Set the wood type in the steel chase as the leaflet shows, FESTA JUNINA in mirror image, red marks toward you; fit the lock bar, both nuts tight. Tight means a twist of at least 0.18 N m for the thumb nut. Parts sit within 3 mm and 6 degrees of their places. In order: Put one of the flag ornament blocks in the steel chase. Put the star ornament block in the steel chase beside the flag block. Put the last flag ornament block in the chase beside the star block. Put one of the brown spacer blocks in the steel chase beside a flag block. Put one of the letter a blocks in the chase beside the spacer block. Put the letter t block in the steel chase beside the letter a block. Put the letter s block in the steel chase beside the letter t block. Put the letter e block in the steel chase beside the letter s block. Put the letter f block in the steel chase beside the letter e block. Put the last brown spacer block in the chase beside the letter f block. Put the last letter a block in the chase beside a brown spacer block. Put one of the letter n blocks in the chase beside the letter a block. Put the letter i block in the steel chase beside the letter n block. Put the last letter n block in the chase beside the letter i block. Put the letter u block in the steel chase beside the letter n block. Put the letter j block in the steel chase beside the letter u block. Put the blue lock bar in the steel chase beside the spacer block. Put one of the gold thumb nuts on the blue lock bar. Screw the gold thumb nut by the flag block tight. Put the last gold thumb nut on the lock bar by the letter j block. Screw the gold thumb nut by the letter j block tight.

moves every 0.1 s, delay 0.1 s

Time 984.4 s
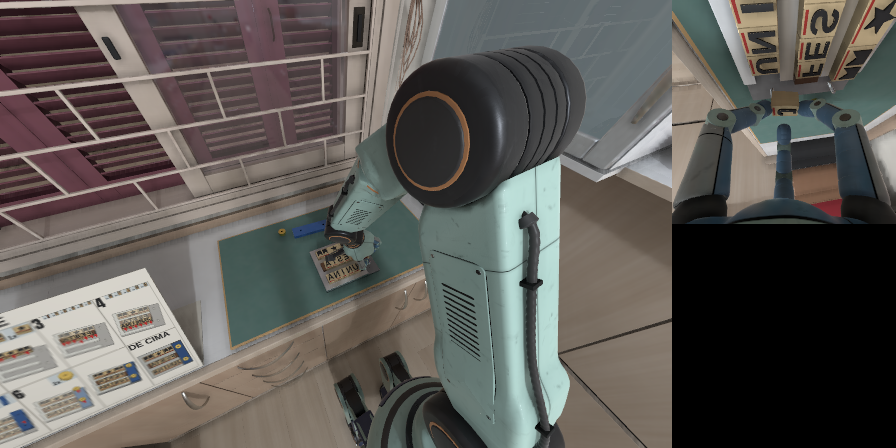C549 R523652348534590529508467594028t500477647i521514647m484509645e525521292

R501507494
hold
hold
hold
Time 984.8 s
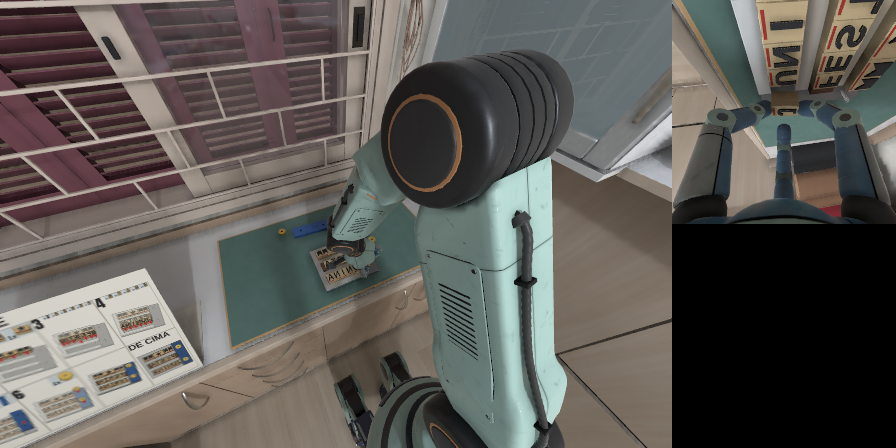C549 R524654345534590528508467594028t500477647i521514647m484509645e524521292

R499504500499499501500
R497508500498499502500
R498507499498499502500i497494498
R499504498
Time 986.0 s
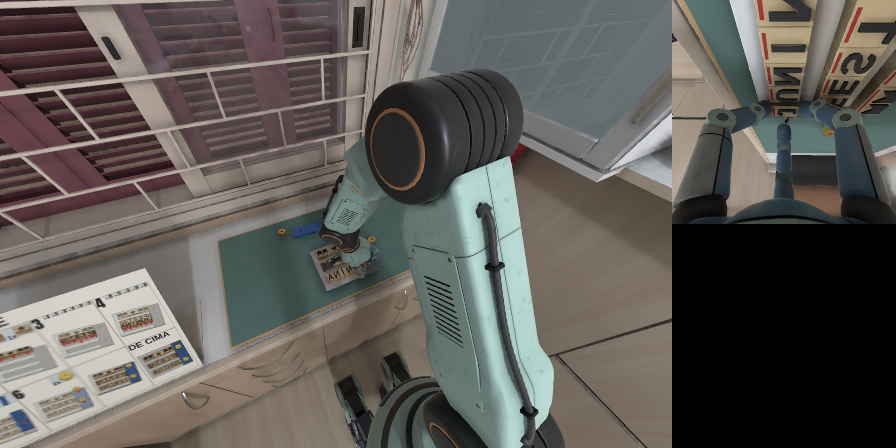C549 R522659345536592515506481598028t500477647i520514646m484509645e522526298

hold
hold
hold
R498502500t500502499i499497499
R497502500t500501500i501500500
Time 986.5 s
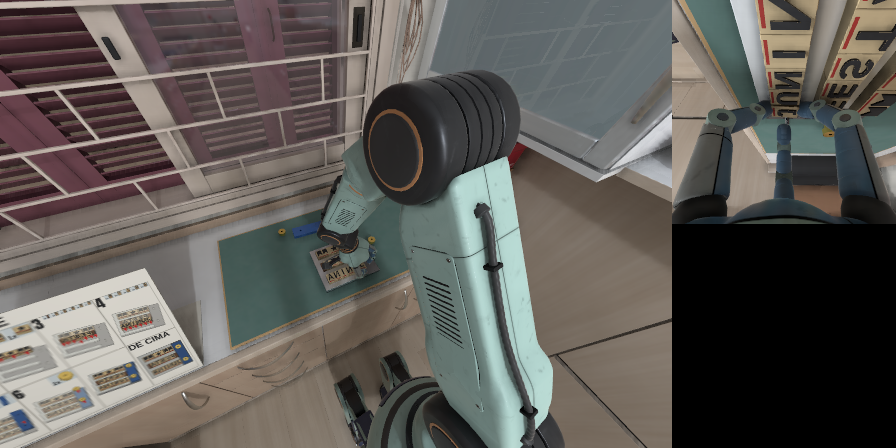C549 R521659345536592515506481598027t500477647i519514646m484509645e521526298

R498501500t500497500i502501500m498501500
R499499500500500500500t500495500i505501500m496502500
R500494500t500488500i511504501m490506501
R500487502t500476499i525510500m479512501
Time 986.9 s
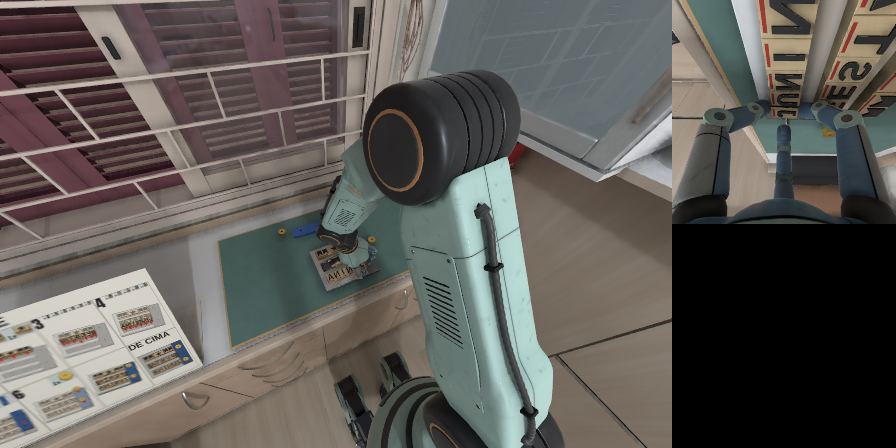C549 R521658344536592515506482598033t500474647i521515646m481511645e521526297

R495481507499499501500t500481500i519508500
R487479514498498502500t500489500i511504500
R477480524496495503500t500498500m494504500
R468483533494493505500i499500500
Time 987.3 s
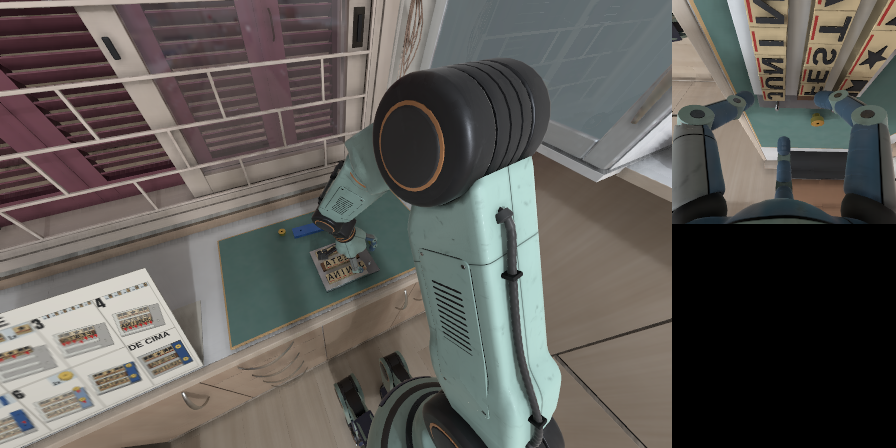C549 R517650349534593514503484599074t500454647i540523646m463522646e523523294

R463490539493490507500i499500500
R461496541492488509500
R460499542492488510500
R460501542493487511500
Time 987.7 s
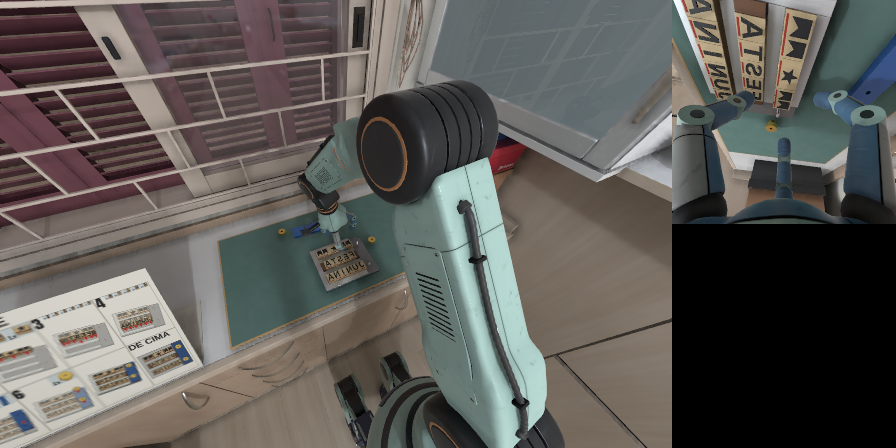C549 R500646365522597507489495599075t500454647i540523647m461523646e520529301

R461504542493487511500
R462507541494488510500
R467514535496490509500
R474521528497492507500
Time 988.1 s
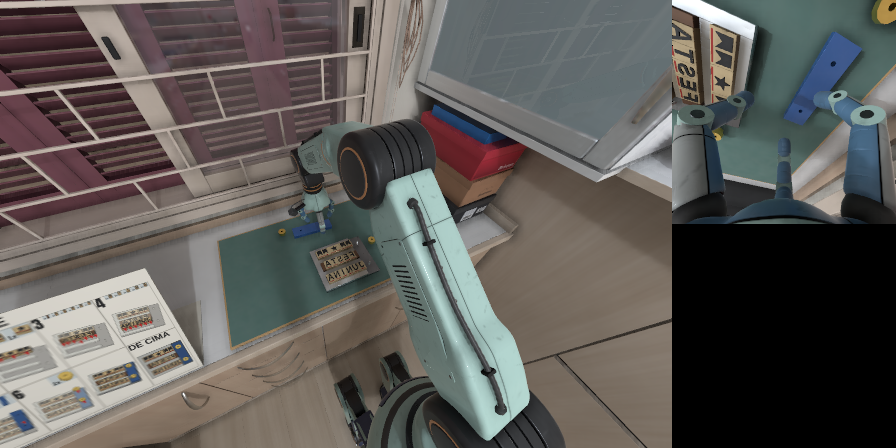C549 R482648383507600499472503596075t500454647i540523647m461523646e515543313

R481521520499495504500
R487519514500498503500
R494510507
R499503502
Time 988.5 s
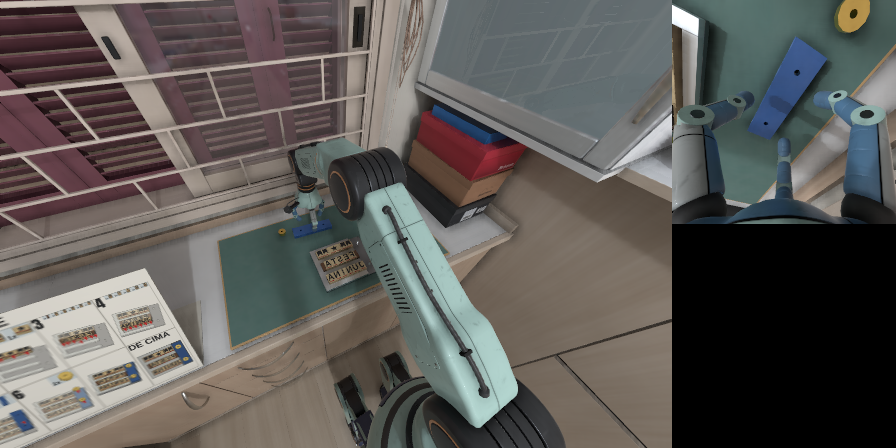C549 R475656390501600497466504594075t500454647i540523647m461523646e511558321

hold
hold
R499509499
R499517499
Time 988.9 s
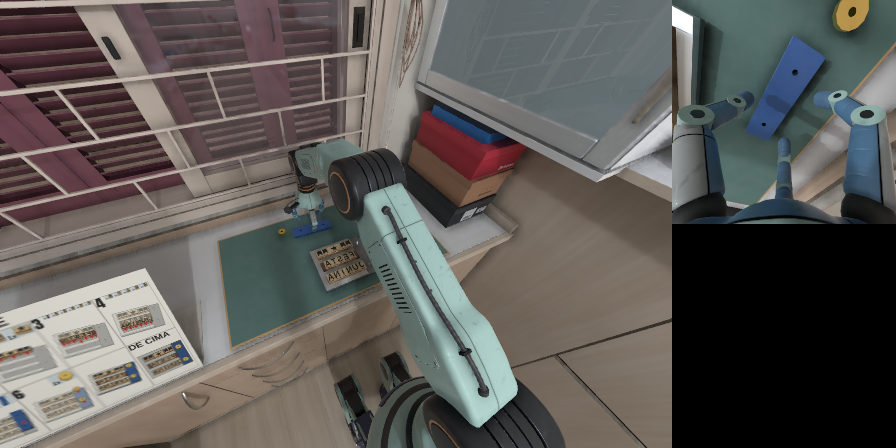C549 R474657391501600497466503594075t500454647i540523647m461523646e511559322

R499518499
R500514500
R500508500
R500504500
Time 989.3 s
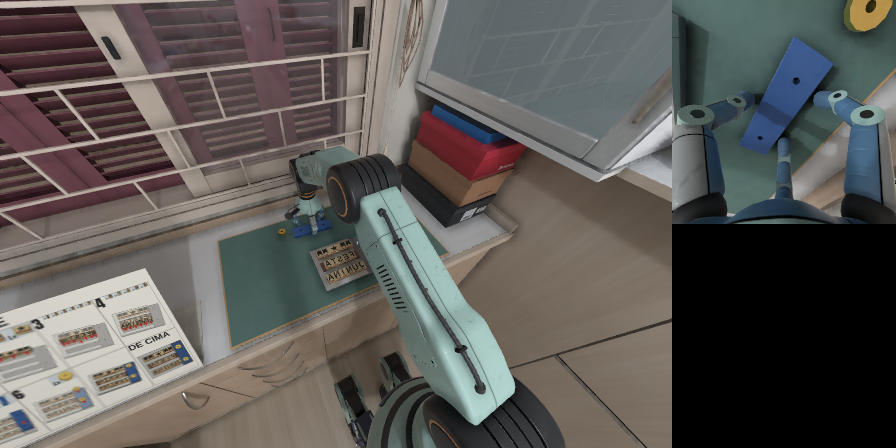C549 R474664390501600497466503594075t500454647i540523647m461523646e510562323

hold
hold
Rt500506500i495497500m505497500
Rt500512500i490494500m510494500
Rt500512500i490494500m510494500
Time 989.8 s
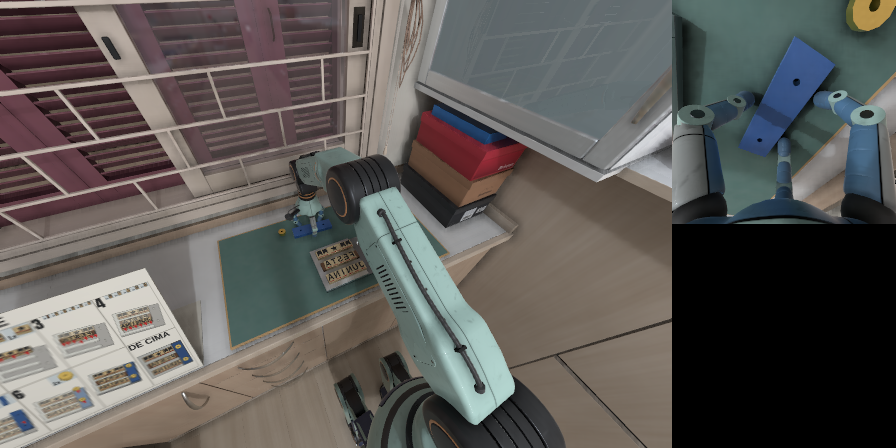C549 R474665390501600497466503594074t500455647i539523647m461523646e510562323

Rt500512500i490494500m510494500
Rt500498500i490494500m510494500
Ri501500500m510493500
Rt500507498i497497498m503496498
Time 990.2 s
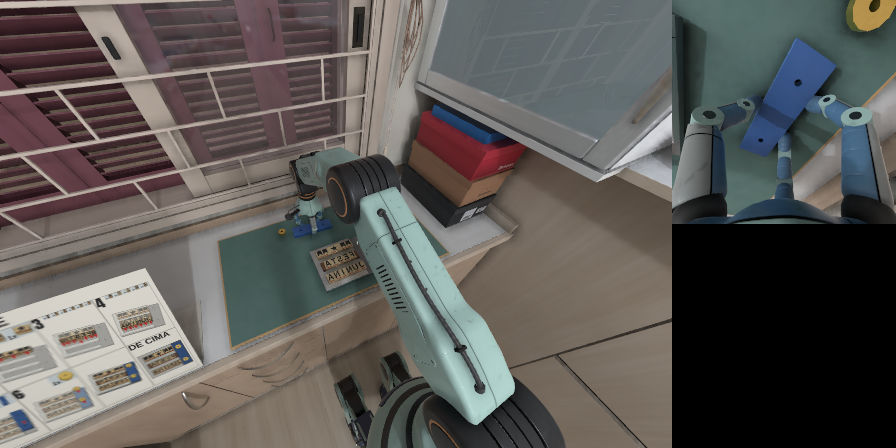C549 R474664390501600497466503594054t500464648i529518647m471518647e510562323

Rt500517496i493494496m505495497
Rt500520495i483489493m513491493
Rt500519494i483488493m516488492
R501498500i487488494
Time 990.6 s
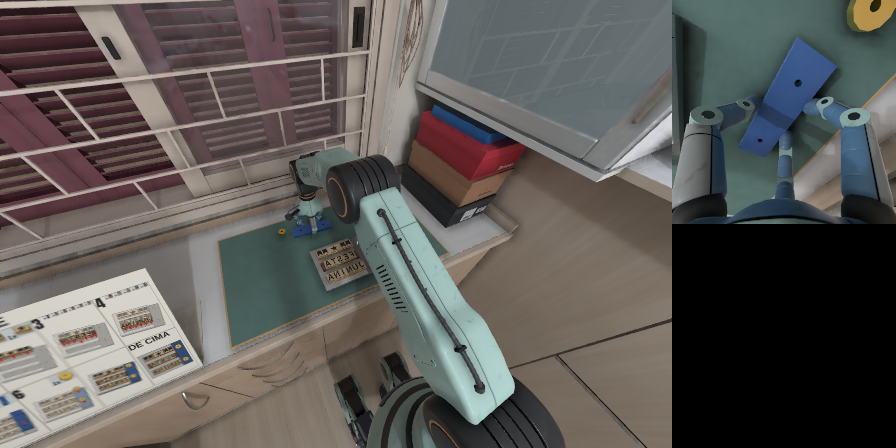C549 R474665390501600497466503594047t500465647i524518645m476518646e510562323

R505489497500502500500i493488496m508488495
R510478494500505500500i491489495m508489495
R520470488500515500500
R529468482500526500500
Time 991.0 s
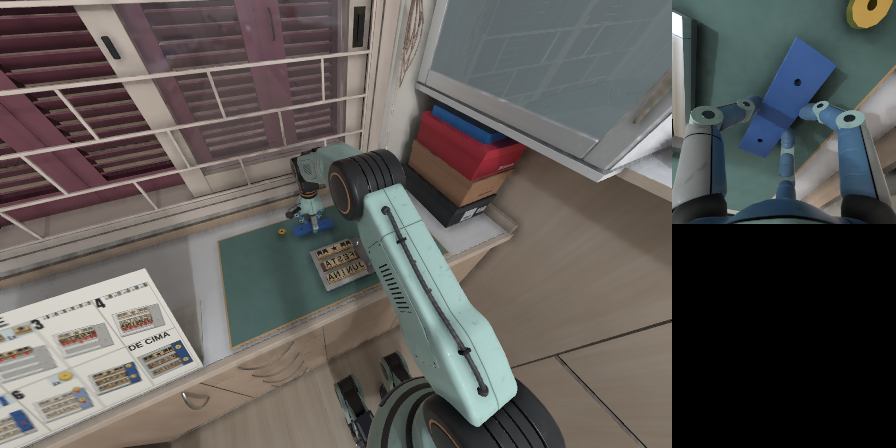C549 R476660389501600497469503595041t500464647i519517644m482517644e511558322

R537475477500534500500
R541485475499538500500
R542493475499541500500
R541498475499542500500
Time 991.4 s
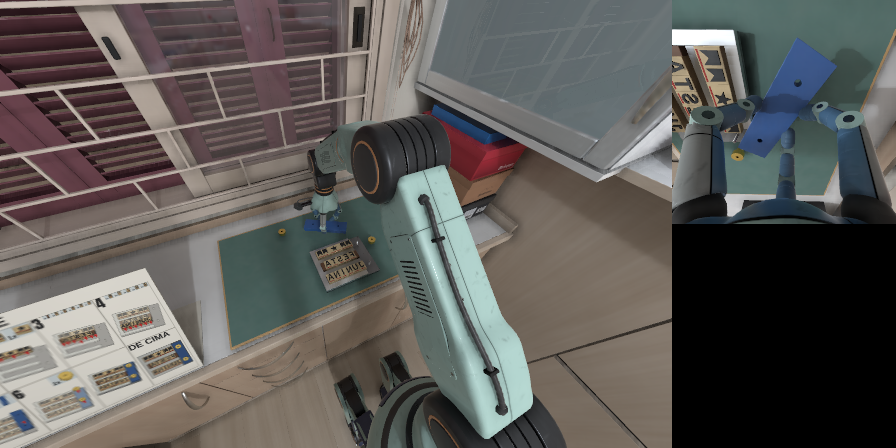C549 R491650380499600498516502599040t500464647i518517644m482517644e520540314

R541500475499541499500
R542500474499540499500
R542502474499536500500
R540506476499530500500
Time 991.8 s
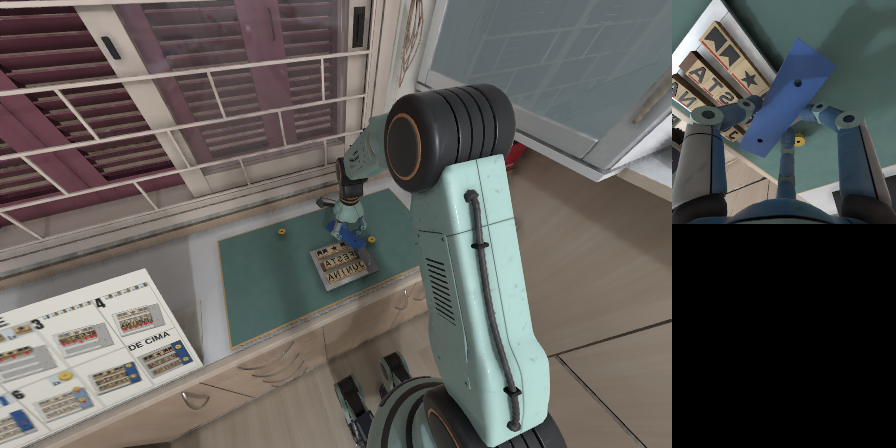C549 R510650369498600498572503570040t500464647i518517644m482517644e529530306

R533509480499521500500
R522510487500512499500
R511507493
hold
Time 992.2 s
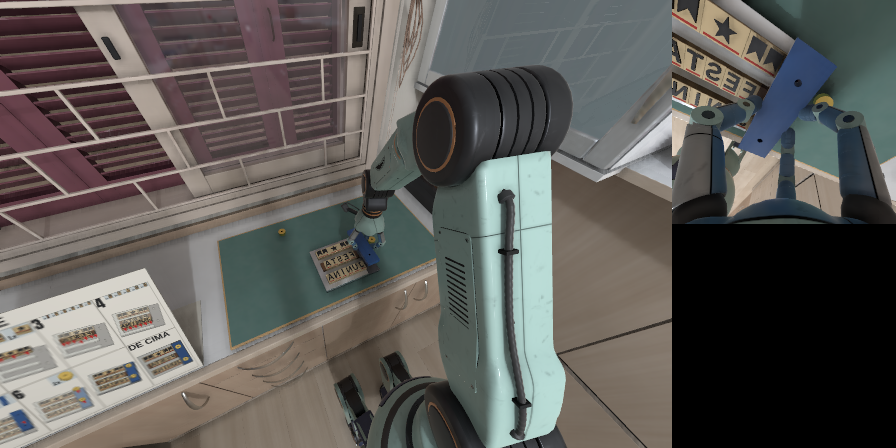C549 R524653360497600499591503542040t500464647i518517644m482517644e534526303

R500499499499500500500
R500499500
hold
hold
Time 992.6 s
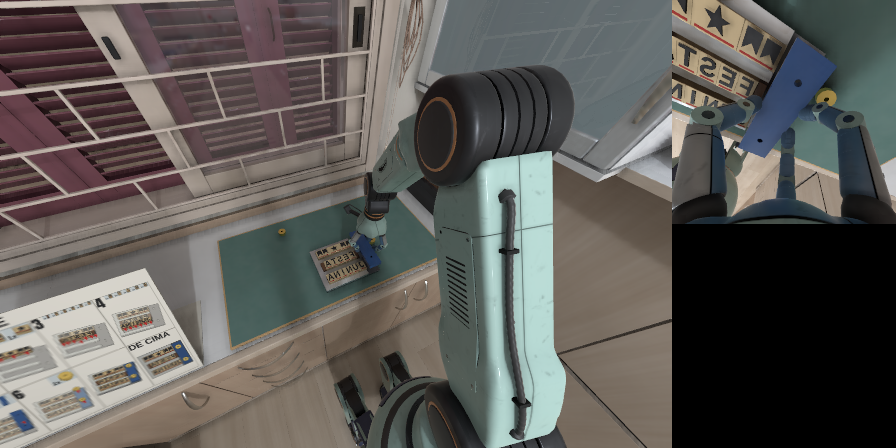C549 R525654360497600498591503541040t500464647i518517644m482517644e535526303

R499503501500499500500
R499506501500498501500
R499506501
R500504501
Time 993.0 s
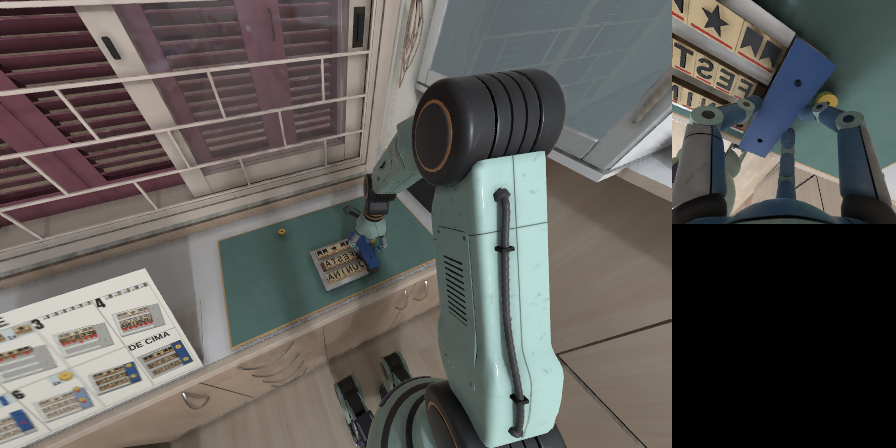C549 R525656360497600498591504542040t500464647i518517644m482517644e535527304

R500503500
R500502500
R500502500
R500502500
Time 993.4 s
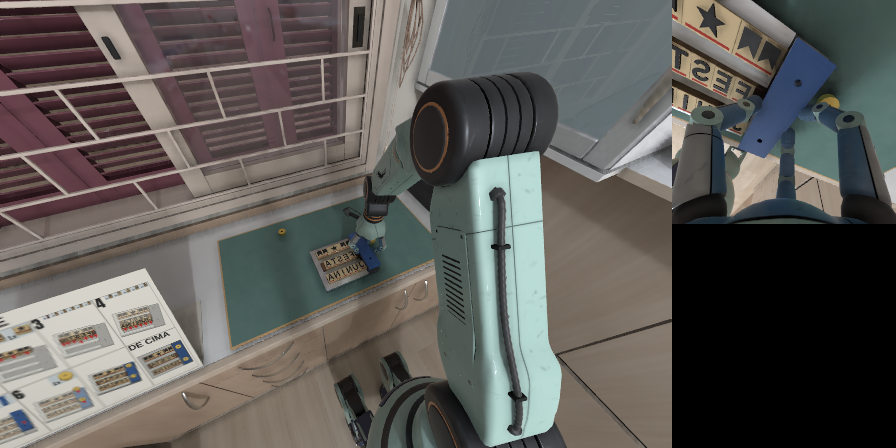C549 R524657360497600498591504542040t500464647i518517644m482516644e534528306

R500502500
hold
hold
R499501500499500502500t500514496i494493497m506493497
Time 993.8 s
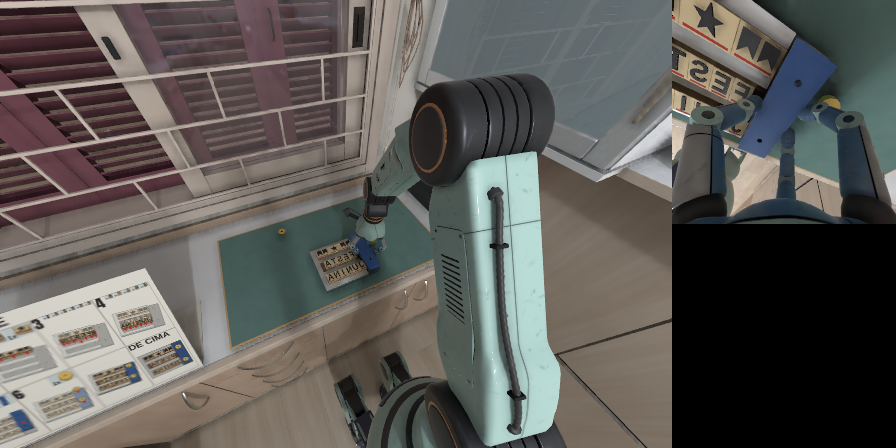C549 R524658360496600498591504542040t500464647i518517644m482517643e534528306

R499501499499500504500t500505499i498497499m502497499
R499501499498500505500t500499500i501500500m499500500
R499502499497500506500t500497500i503500500m497501500
R499502500496500508500
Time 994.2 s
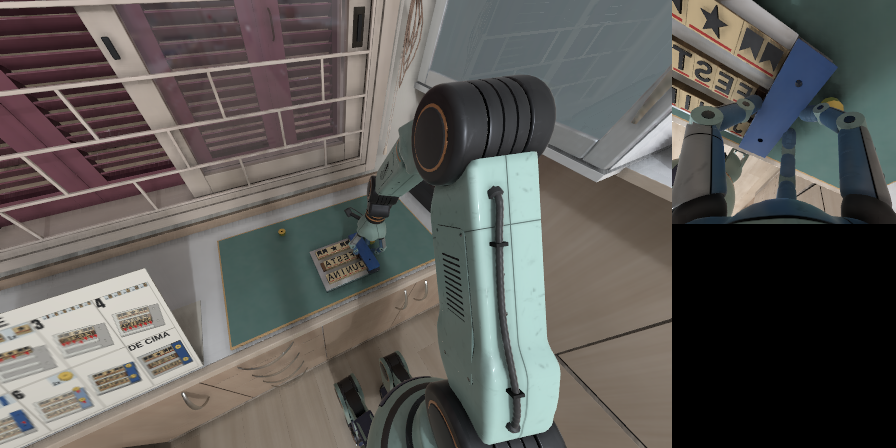C549 R524659360491599496590510542043t500463647i518519644m482518644e535529307

R500503500496500510500t500499500i502499500
R501504500495500511500m499498500
R501504500495500512500i501497500
R501504501495500512500
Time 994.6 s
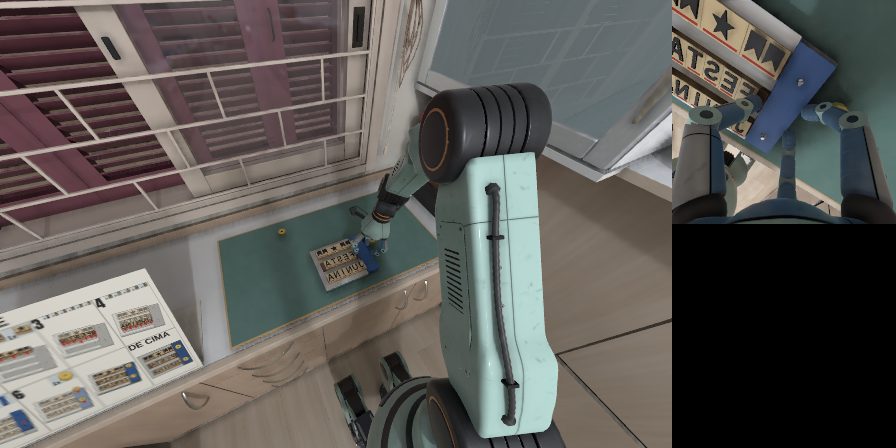C549 R524660360476596489587526541046t500463647i520520644m480520644e539532310

R501505501495500511500t500501500m500497500
R500504500497500507500i501496500
Rm500496500
Rt500501500
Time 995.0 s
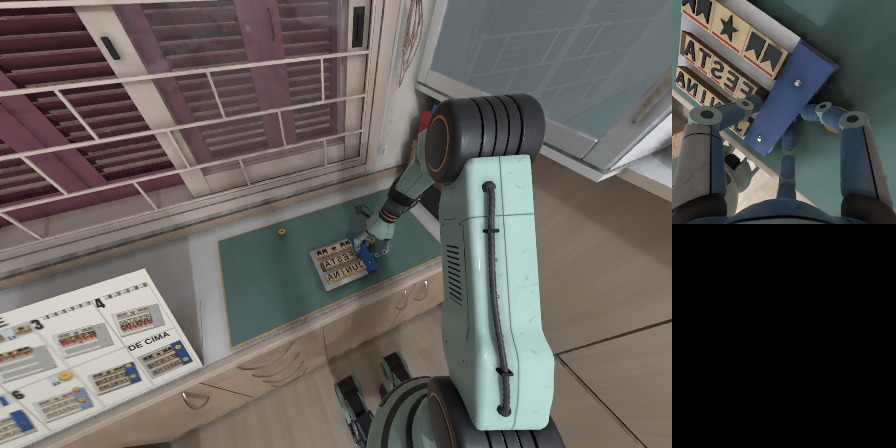C549 R524661360464592484583539539046t500463647i520520644m480519644e543536315

hold
R499501499t500497500i507499501m494499501
R501500500t500497500i512499502m489499502
R503499501i514500503m486500503
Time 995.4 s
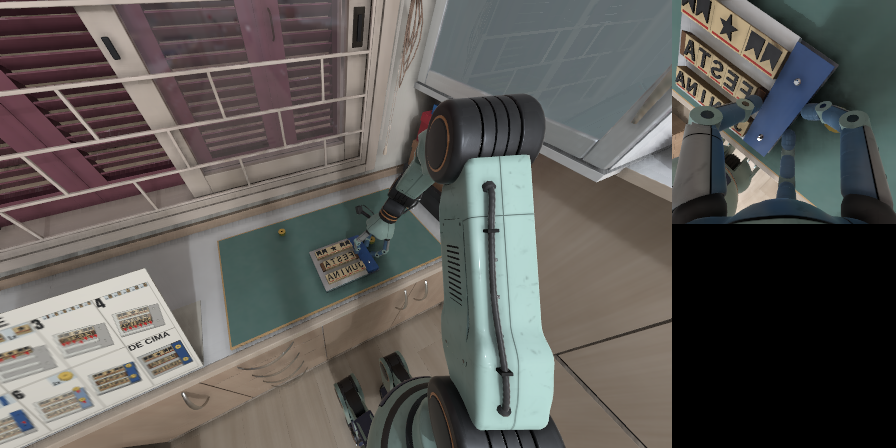C549 R524661360464592484583539539048t500463647i522519644m478519644e543536315

R504493501i514499502m486499502
R503485502500499499500i505501501m495501501
R503476504504492497500i500501500
R503472507509482495500m502501500
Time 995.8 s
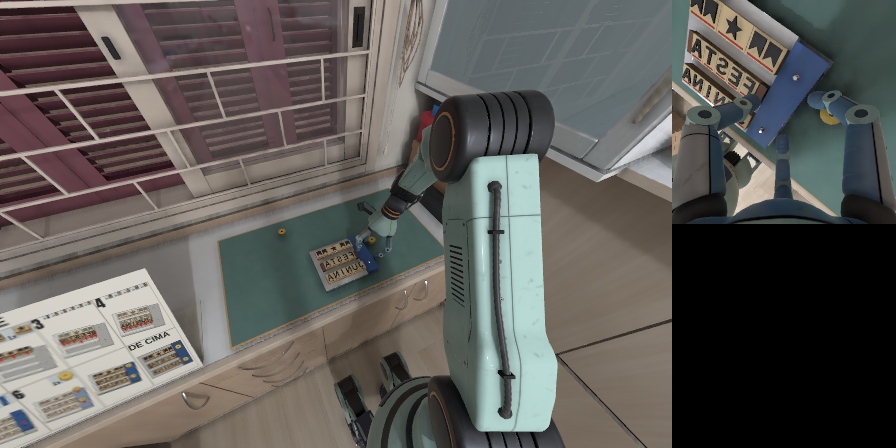C549 R526657361465592484583538541063t500461647i536519647m465518647e543534314

R504475511514471493500
R506482515516462490500
R507496517514459488500
R507509517512459487500
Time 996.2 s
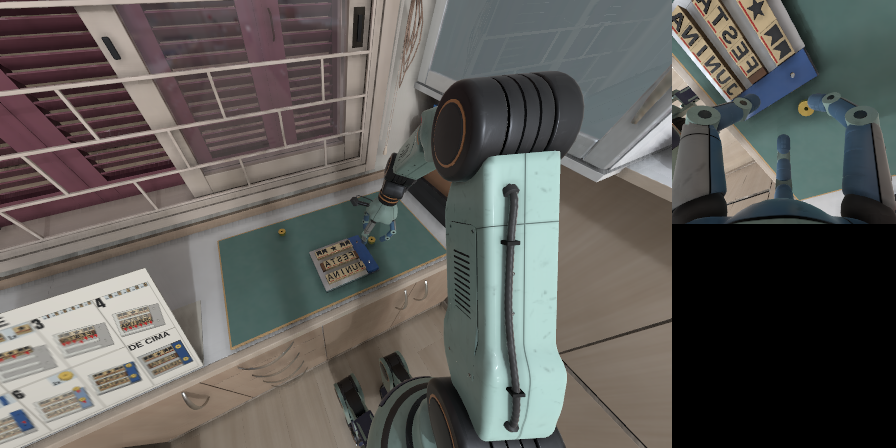C549 R529647367482598492556517581062t500461647i534519647m466519647e541528307

R505519514509466488500
R504520510506477491500
R502513505503488495500
hold
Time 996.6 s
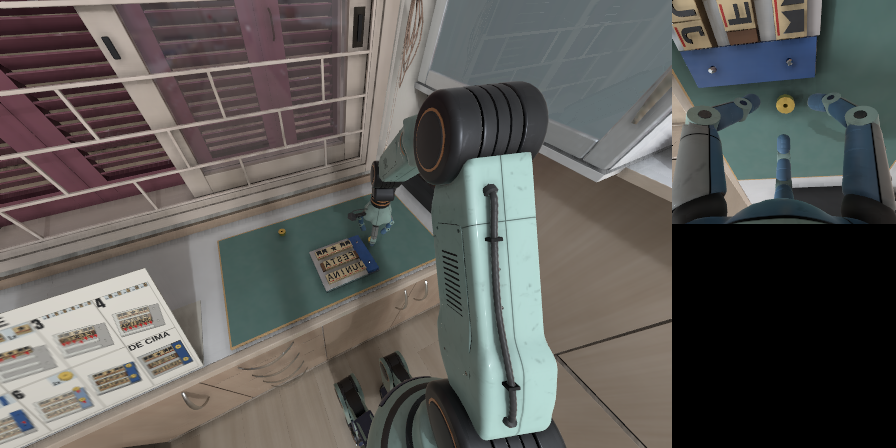C549 R531655372499600499517501599062t500461647i534519647m466519647e537531310

R500501500
hold
hold
hold
R499508500500511500500t500511500i490494500m510495500
